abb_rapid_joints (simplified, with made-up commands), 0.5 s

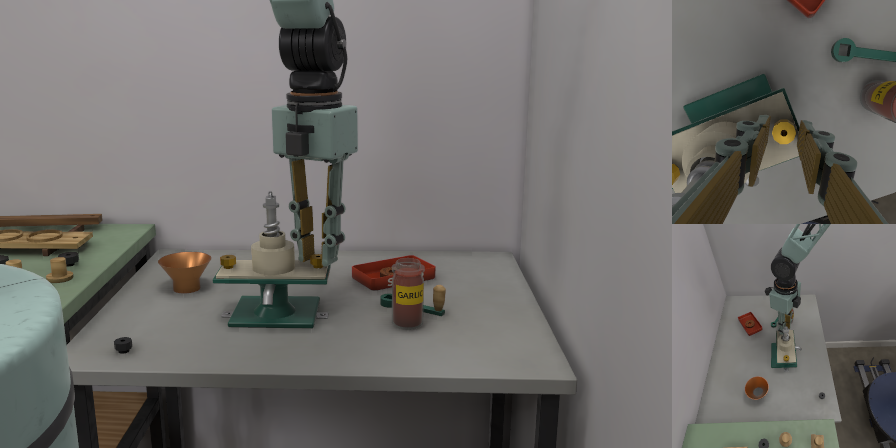R joints 64 53 97 0 29 -169, 388 -738 125, 0 0 -100, -96 -27 0, 35. Torso joints 150. Base. Camera -550 45 512, 72 -64 -27, -66 -75 -1
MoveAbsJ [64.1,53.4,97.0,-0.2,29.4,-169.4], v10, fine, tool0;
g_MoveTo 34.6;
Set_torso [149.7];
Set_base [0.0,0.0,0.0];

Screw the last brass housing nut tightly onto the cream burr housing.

g_MoveTo 0.0;
Set_base [0.0,0.1,0.0];
